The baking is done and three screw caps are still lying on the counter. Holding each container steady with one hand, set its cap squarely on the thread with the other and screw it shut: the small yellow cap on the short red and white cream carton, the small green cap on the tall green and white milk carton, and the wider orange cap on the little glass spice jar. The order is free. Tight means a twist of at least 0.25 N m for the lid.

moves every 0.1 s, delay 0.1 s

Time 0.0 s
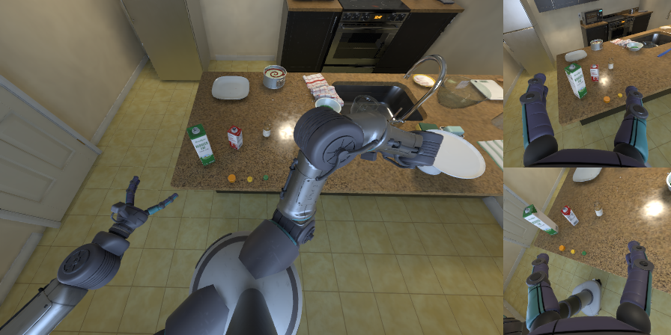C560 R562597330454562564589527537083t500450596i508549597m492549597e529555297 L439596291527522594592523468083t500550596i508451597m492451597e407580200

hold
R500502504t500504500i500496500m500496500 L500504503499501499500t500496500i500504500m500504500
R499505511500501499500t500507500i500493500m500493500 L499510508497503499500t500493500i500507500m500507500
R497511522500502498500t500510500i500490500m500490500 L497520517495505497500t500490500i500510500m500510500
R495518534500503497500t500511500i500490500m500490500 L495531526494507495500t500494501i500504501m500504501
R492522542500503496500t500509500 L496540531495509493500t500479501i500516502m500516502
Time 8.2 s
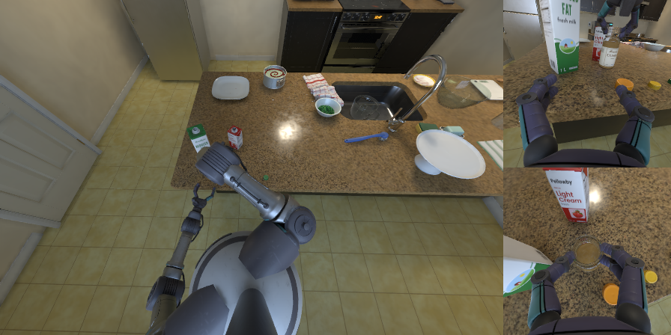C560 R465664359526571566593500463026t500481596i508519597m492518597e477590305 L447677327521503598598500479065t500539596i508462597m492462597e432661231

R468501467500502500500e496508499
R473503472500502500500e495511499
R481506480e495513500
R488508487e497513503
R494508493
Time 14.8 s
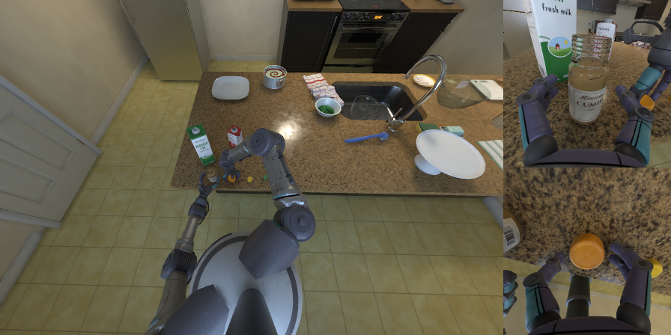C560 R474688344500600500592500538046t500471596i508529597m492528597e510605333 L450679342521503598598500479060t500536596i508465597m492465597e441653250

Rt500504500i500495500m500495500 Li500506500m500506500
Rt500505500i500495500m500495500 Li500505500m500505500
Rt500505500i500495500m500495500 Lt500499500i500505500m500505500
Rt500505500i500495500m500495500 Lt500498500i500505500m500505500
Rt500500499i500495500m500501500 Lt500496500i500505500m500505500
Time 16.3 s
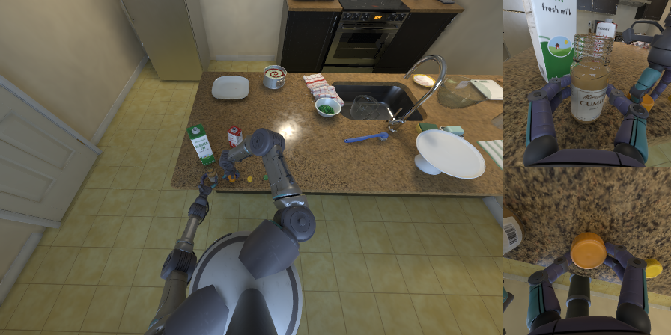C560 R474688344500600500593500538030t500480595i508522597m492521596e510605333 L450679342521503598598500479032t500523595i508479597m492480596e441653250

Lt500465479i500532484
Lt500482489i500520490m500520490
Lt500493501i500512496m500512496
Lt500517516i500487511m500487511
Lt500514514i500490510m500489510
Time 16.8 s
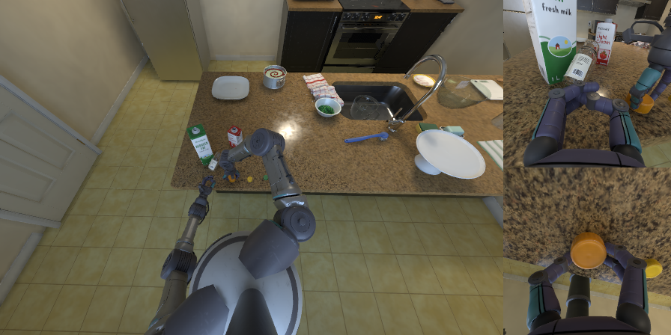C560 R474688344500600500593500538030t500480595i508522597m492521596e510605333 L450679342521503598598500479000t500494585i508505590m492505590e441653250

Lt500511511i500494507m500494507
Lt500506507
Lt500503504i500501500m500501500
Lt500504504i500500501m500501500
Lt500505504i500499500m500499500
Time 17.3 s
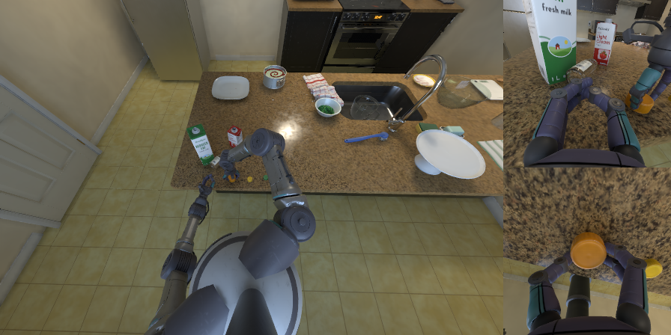C560 R474688344500600500593500538030t500480595i508522597m492521596e510605333 L450679342521503598598500479000t500496591i508501596m492500596e441653250

Li500499500m500499500
Li500499500
Lm500499500
Lt500506504
Lm500499501
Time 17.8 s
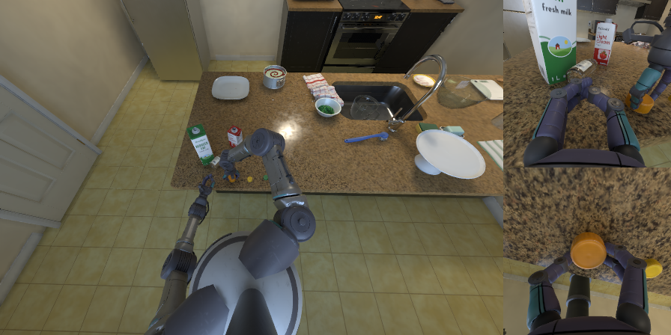C560 R474688344500600500593500538030t500480595i508522597m492521596e510605333 L450679342521503598598500479000t500496591i508500597m492500597e441653250

Li500499501
Lt500507504
Li500498501m500499501
hold
Lm500498500
Lt500507503m500498500
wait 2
Lm500499500
Li500499501m500499501
hold
Li500498501m500498501
Li500497501
Rt500534480i500467483 Lt500507503m500497501
hold
Lt500506503
Li500498501m500498501
Lt500505503
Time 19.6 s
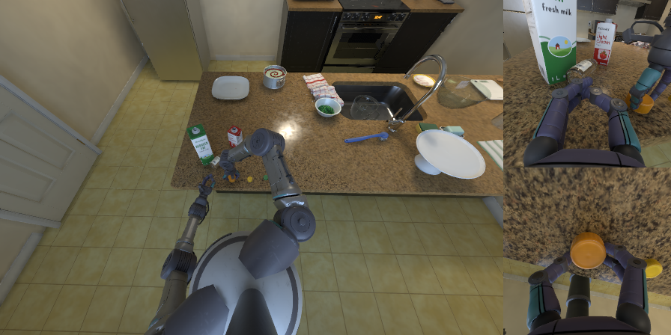C560 R474688344500600500593500538030t500480595i508522597m492520596e510605333 L450679342521503598598500479000t500497591i508501596m492501596e441653250

hold
Lt500504502i500499500m500499500
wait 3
Lt500503502m500499500
Rt500525489i500477491m500479492 L500498499t500505503i500498501m500498501
Rt500506499i500494499m500495499 L498493497t500516506i500486504m500486504
Rt500499500i500501500m500501500 L496486492499500499500t500534506i500470504m500470504
L494476485t500542504i500461502m500460502
R500498499i500501500 L493469478t500532500i500469499m500469499
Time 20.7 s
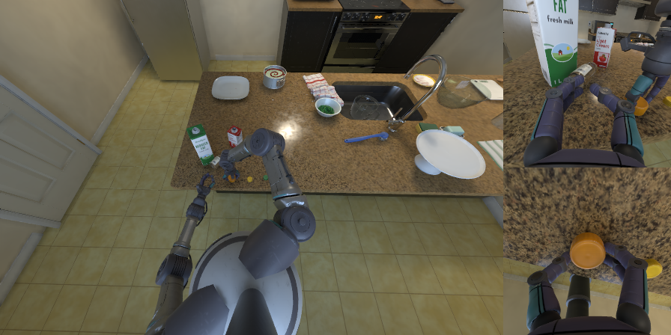C560 R474688344500600500593500538035t500477595i508524597m492522597e510605332 L448673338521504598598499479034t500523597i508478601m492478601e435656243

R500492499t500500499m500501500 L494467475i500482497m500482497
R500485502500502501500t500497500i500503500m500503500 L497469475501500500500m500493497
R497476507500506501500t500493500i500507500m500508500 L499476481
R494471513501513502500t500491501i500508500m500509500 L501486488501500501500t500500501i500499499
R490470523501523505500t500493501i500505500m500506500 L501493494t500499500i500500499m500500499
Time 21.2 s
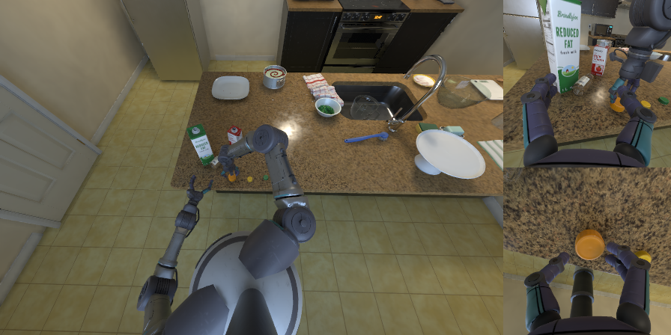C560 R472678347499600501596501529046t500471595i508529597m492529597e513599332 L447660328521504598598500479068t500540595i508461598m492461597e427658231

R486471532500531507500
R484471536498536509500t500499500 Lt500499500i500501499
R484470536498537511500 L500500500
R485469534497535513500
R487471529497531512500
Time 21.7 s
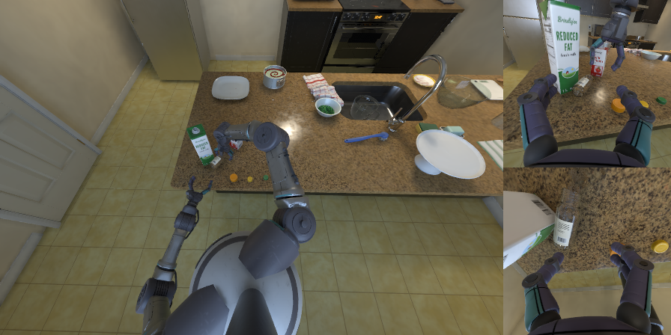C560 R464662365482598504592519466052t500468596i508531597m492531597e513599332 L447659327521503598598500479066t500539596i508462597m492461597e426658231

R491478521497522509500
R495486513498513506500
R498494505499506503500
R499498501500502501500
hold
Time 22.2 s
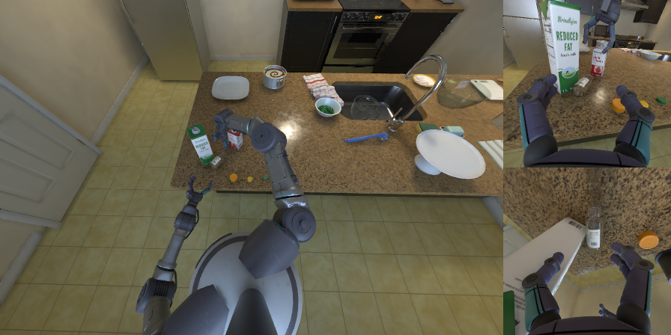C560 R461655372473596506579526444052t500468596i508531597m492531597e511599332 L447659327521503598598500479066t500539596i508462597m492461597e426658231

hold
R501501499 L500501500
R501506499e500504500 L500506500e501507500
R500514500e499513499 L500514500e501516500
R500521500e499521500 L500521500e500521500
R500525500e500524500 L500525500e501522500
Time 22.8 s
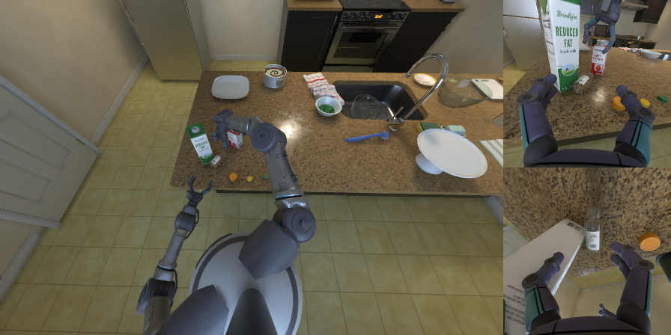C560 R461656372473596506579526444052t500468596i508531597m492531597e511600332 L446660327521503598598500479066t500539596i508462597m492461597e427659231

R500524500e500523500 L500524500e501522500
R500522500e500522500 L500522499e500522500
R500520500e501520500 L500519499e499521500
R500514499e501517500 L500514500e498519500
R500506499 L500506500e499511501
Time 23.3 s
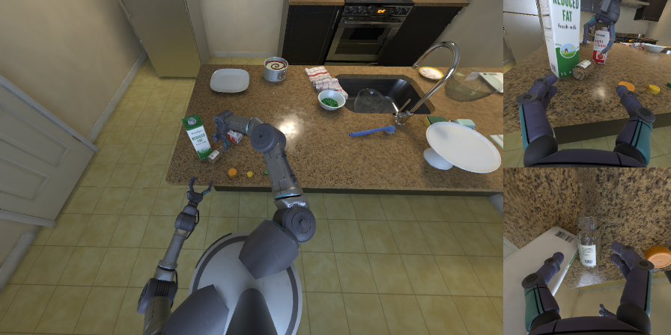C560 R461657372473596506579526445052t500468596i508531597m492531597e511600332 L447660327521503598598500479066t500539596i508462597m492461597e427659231

hold
hold
hold
hold
R499505500
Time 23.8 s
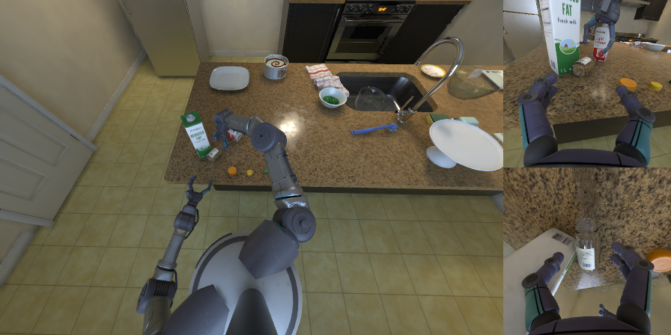C560 R461655372473596506579526445052t500468596i508531597m492531597e511599332 L446659327521503598598500479066t500539596i508462597m492461597e427658231

R497511500
R494518500
R492522500500501500500
R493522500
R495519500
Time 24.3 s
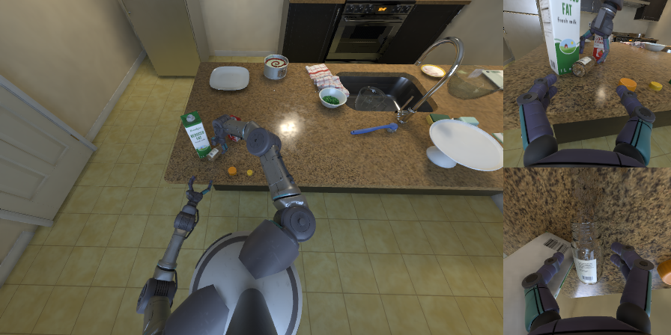C560 R458665372473596506579525444052t500468596i508531597m492531597e507606332 L447659327521503598598500479066t500539596i508462597m492461597e427658231

R497513501
R498507501
R499503500
hold
hold
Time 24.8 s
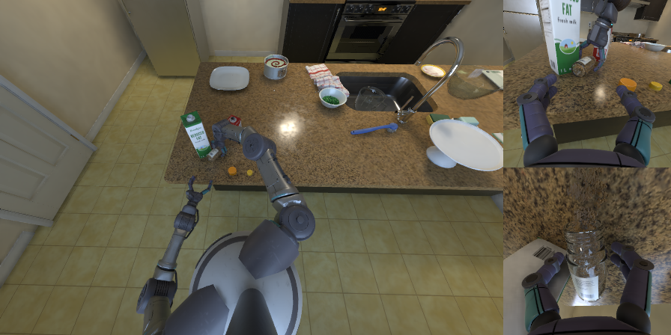C560 R457669372473596506579525444052t500468596i508531597m492531597e504609331 L446659327521503598598500479066t500539596i508462597m492461597e427658231

Rt500502500i500499500m500498500
Rt500505500i500496500m500495500
hold
Rt500504500i500495500m500495500
Rt500503500i500495500m500495500
Rt500504500i500495500m500495500
Rt500505500i500495500m500495500
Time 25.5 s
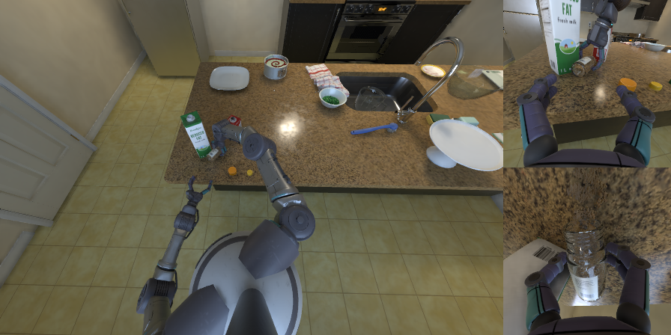C560 R457669372473596506579526444040t500474596i508525597m492525597e505609331 L446659327521503598598500479066t500539596i508462597m492461597e427658231

Rt500499500i500495500m500501500
Rt500504500i500497500m500497500
Rt500511498i500493499m500492499
Rt500518495i500489497m500487497
Rt500519495i500487497m500487497
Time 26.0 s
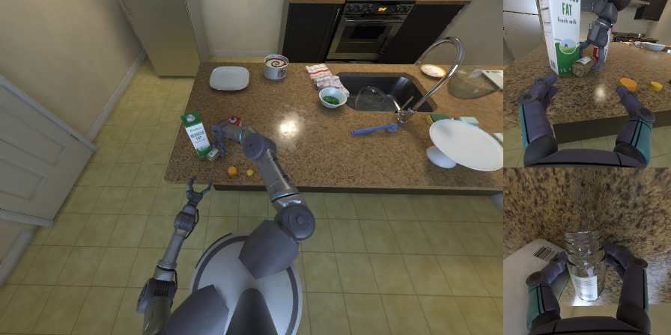C560 R457669372473596506579526444037t500475596i508523597m492524597e505609331 L446659327521503598598500479066t500539596i508462597m492461597e427658231

Ri500485496m500485497
hold
hold
Rt500518495
hold
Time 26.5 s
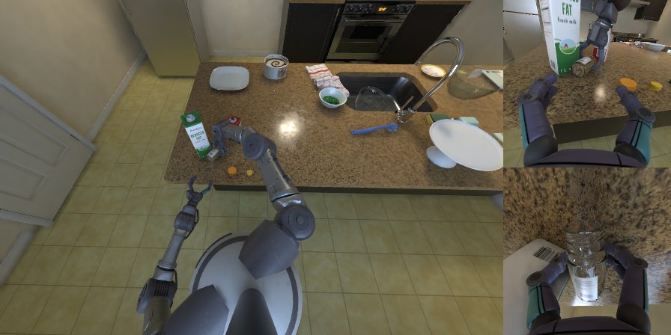C560 R457669372473596506579525444036t500476596i508523597m492523597e505609331 L446659327521503598598500479066t500539596i508462597m492461597e427658231

R500498499
R501496498
R503493498501499500500
R505490497501498500500
R506487496502496499500
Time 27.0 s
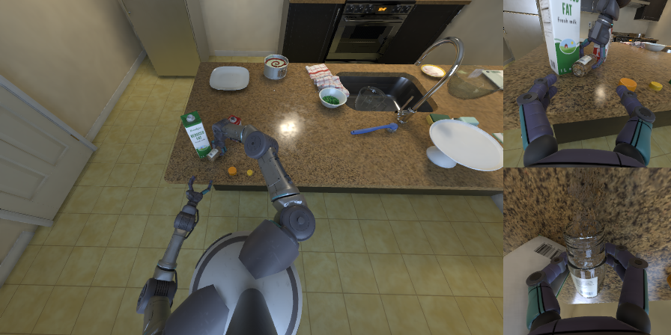C560 R458666371473596507580526445036t500476596i508523597m492523597e507606332 L446659327521503598598500479066t500539596i508462597m492461597e427658231

R505487495503492498500
R504488495505488498500
R503490496507485497500
R503492497508484497500
R502494496508483497500
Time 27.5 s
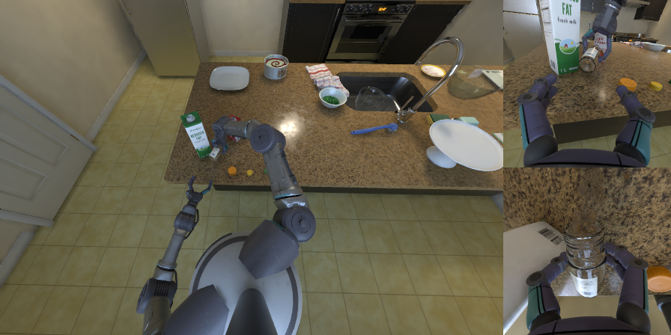C560 R460661369476596511591527467036t500476596i508523597m492523597e511599332 L446659327521503598598500479066t500539596i508462597m492461597e427658231

R502494495508482497500
R501493495509482498500
R501494495509483498500
R501494495509483499500
R501494495509483500500
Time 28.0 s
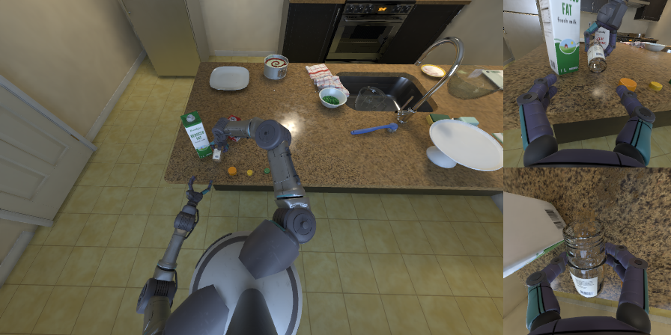C560 R461658367475595519597525503036t500476596i508523597m492523597e515595332 L446659327521503598598500479066t500539596i508462597m492461597e427658231

R501494494509483500500
R501494493510483501500e507490498
R500494493510483502500
R500494493509483502500
R500495493509483502500
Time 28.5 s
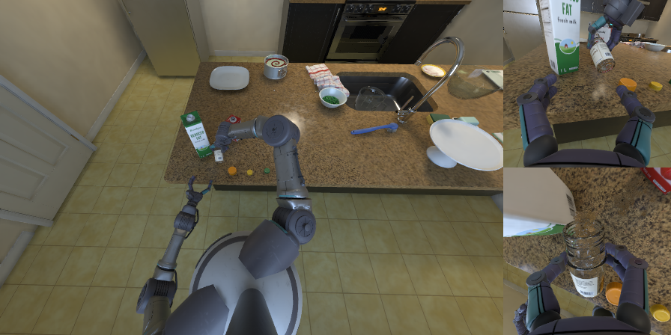C560 R461655364465590526589523538036t500476596i508523597m492523597e520590331 L447659327521503598598500479066t500539596i508462597m492461597e427658231

R499495493509483503500
R499495492509483504500
R499495492510484505500
R498496491509484506500
R498496491509484506500
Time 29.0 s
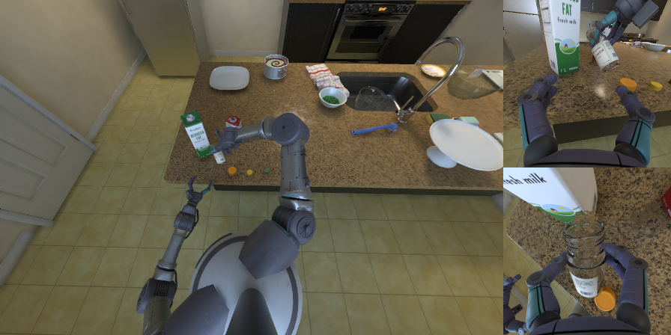C560 R460652360450582528571520568036t500476596i508523597m492523597e526589330 L446659327521503598598500479066t500539596i508462597m492461597e427658231

R498496491509484507500
R498496491508484508500
R497497491508484508500
R496498490508484508500
R496498490507484509500
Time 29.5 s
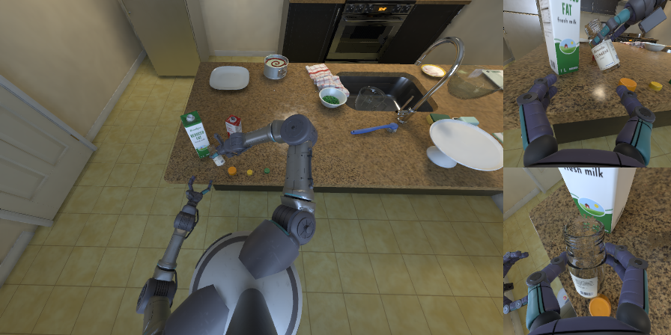C560 R458651355431569522544516588036t500476596i508523597m492523597e532591331 L446659327521503598598500479066t500539596i508462597m492461597e427658231

R496498490507485510500
R496498490507486511500
R496500489506486512500
R495501489506486513500
R494502490506487514500 L500500500
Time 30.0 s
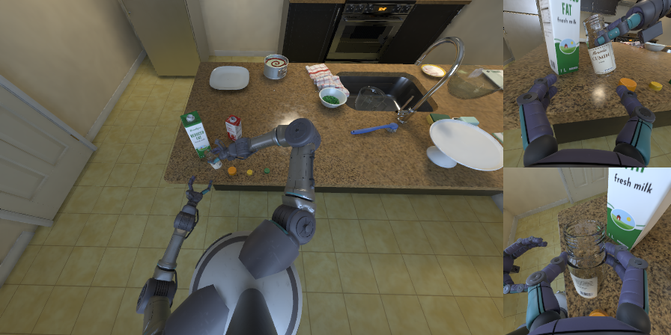C560 R455650349414550508515511598036t500476596i508523597m492523597e536597332 L446659327521503598598500479066t500539596i508462597m492461597e427658231

R494502490505487514500
R494504491504489515500
R494506492504490516500
R495507494504492516500
R496507495503495515500
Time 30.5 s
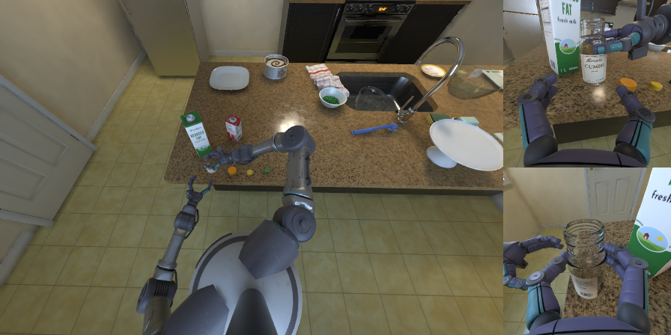C560 R452653344403524493493503600036t500476596i508523597m492523597e534607334 L447659327521503598598500479066t500539596i508462597m492461597e427658231

R497506497502497512500
R498505499502498508500
R498503499501499505500
hold
R500500500500500500500
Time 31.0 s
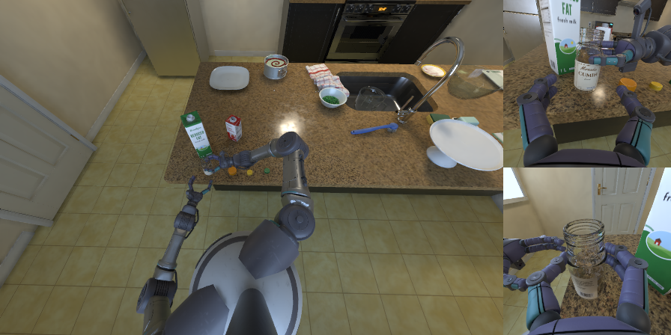C560 R450655343401510490490499599036t500476596i508523597m492523597e531612334 L447659327521503598598500479066t500539596i508462597m492461597e427658231

hold
hold
hold
hold
hold
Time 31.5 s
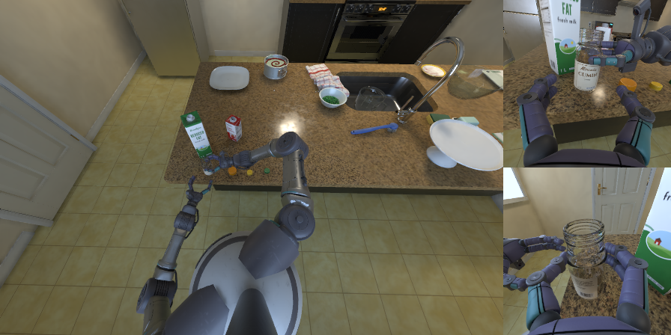C560 R450655343401511490490499599036t500476596i508523597m492523597e531612334 L447659327521503598598500479066t500539596i508462597m492461597e427658231

hold
R500501500
R500503500
R500505499
R500506499
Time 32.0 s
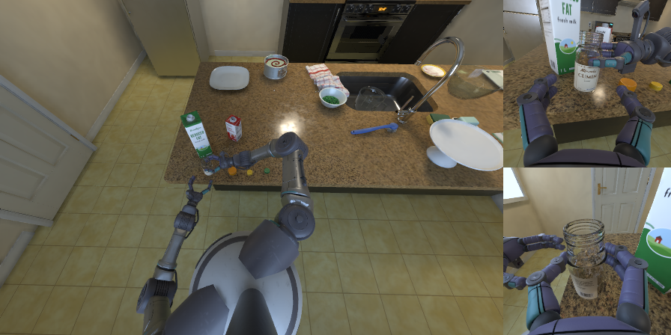C560 R450656343401511490490499599036t500476596i508523597m492523597e531613334 L447659327521503598598500479066t500539596i508462597m492461597e427658231

R500506500
R500504500
hold
hold
hold
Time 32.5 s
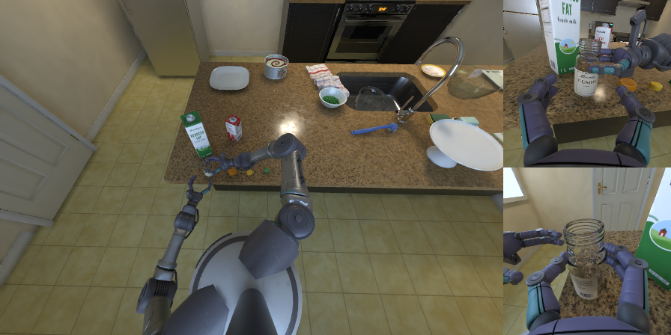C560 R450658343401510490490499599036t500476596i508523597m492523597e530614334 L447659327521503598598500479066t500539596i508462597m492461597e427658231

hold
Rt500510499i500493499m500492499
Rt500501500i500499500m500499500
R500500500t500499500i500501500m500501500
hold
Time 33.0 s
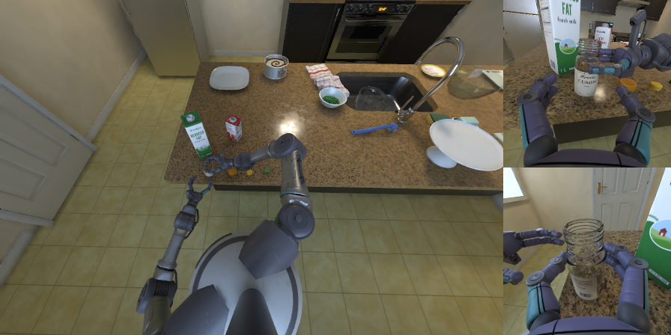C560 R450658343401511490490499599039t500474596i508524597m492524597e530614334 L447659327521503598598500479066t500539596i508462597m492461597e427658231

Rt500500499i500501500m500501500
Rt500499500i500501500m500501500
Rt500496500i500505500m500505500
Rt500492500i500508500m500508500
Rt500490500i500511500m500511500
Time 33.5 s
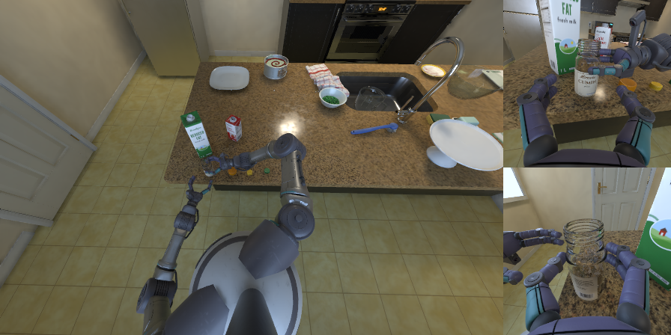C560 R450658343401511490490499599047t500470596i508528597m492528597e530614334 L447659327521503598598500479066t500539596i508462597m492461597e427658231

Rt500491500i500510500m500510500
hold
hold
hold
hold
hold
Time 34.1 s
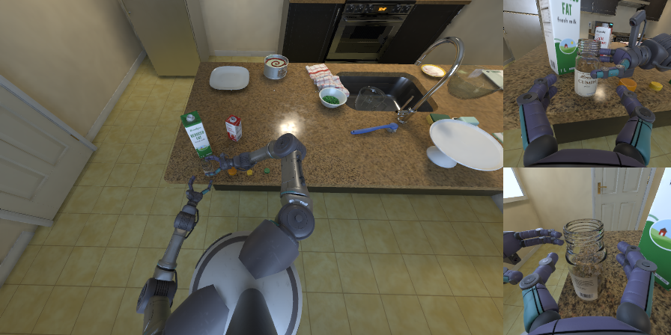C560 R450658343401511490490499599066t500461596i508538597m492538597e530614334 L447659327521503598598500479066t500539596i508462597m492461597e427658231

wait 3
R504500500
R510499501
R519497501501500499500
R528495502501499498500
R530495503503499495500
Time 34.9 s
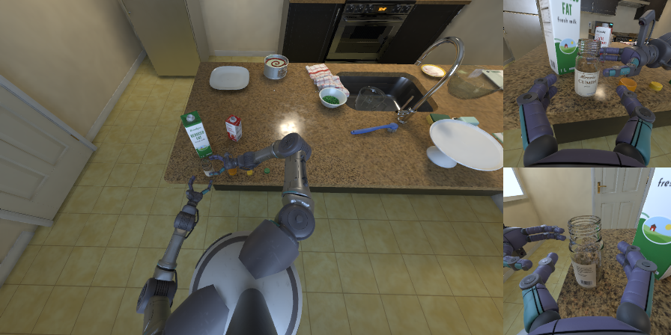C560 R458657344401512490489499599066t500461596i508538597m492538597e536612333 L447659327521503598598500479066t500539596i508462597m492461597e427658231

R526496502507499489500
R518496501510498483500
R511497500512496479500
R507498500513495477500
R506498500514494476500
